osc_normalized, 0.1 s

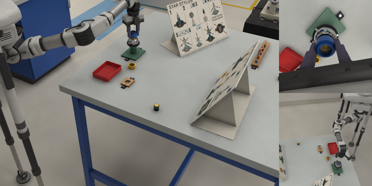R 837 -211 132, 0 1 -100, 96 -27 0, 42. Base. Camera -259 -1387 978, 55 56 -62, 72 -70 1

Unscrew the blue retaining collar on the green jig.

[-0.001, 0.000, 0.000, -0.008, -0.014, 0.335, 0.41, 0.000, 0.000, 0.000]
